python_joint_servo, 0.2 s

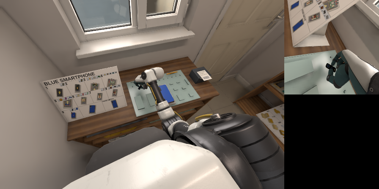R joints 15 7 96 29 -79 -34, 504 -207 58, 1 1 -100, 80 60 1, 5, tips 18 32 106, 18 60 107, 6 45 64, -10 42 57, -22 41 52. Torso joints 380. Base. Camera 65 -31 708, 49 -21 -85, -39 -92 1
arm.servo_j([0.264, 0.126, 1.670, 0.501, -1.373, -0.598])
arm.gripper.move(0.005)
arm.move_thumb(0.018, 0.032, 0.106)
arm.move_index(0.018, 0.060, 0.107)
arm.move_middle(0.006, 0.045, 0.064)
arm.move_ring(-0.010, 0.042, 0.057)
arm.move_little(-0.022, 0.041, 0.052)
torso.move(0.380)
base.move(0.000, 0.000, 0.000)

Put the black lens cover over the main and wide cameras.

arm.servo_j([0.205, 0.123, 1.730, 0.393, -1.316, -0.414])
arm.gripper.move(0.000)
arm.move_thumb(0.018, 0.035, 0.105)
arm.move_index(0.019, 0.057, 0.106)
arm.move_ring(-0.011, 0.041, 0.058)
arm.move_little(-0.021, 0.040, 0.052)
